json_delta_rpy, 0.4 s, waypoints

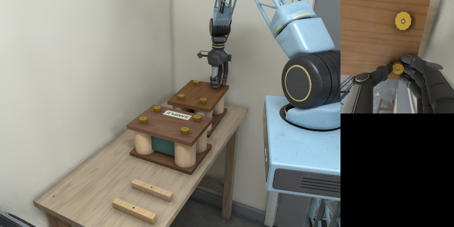R 373 -643 174, -1 2 -100, -17 -98 -2, 25, tips 0 -23 176, 30 19 177, 0 25 179, -30 17 177. Base. Camera 245 782 754, 22 -86 -47, -97 -24 -3

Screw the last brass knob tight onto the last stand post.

{"arm": {"position": {"x": 0.2, "y": -0.6, "z": 1.1}, "rotation": {"roll": -0.6, "pitch": 0.4, "yaw": -48.1}, "grip": 0.07, "thumb": {"thumb_x": 0.0, "thumb_y": 7.3, "thumb_z": -2.0}, "index": {"index_x": 0.0, "index_y": 0.6, "index_z": 0.0}, "middle": {"middle_x": 0.0, "middle_y": -6.7, "middle_z": -1.7}, "ring": {"ring_x": 0.0, "ring_y": 0.3, "ring_z": -0.1}}}
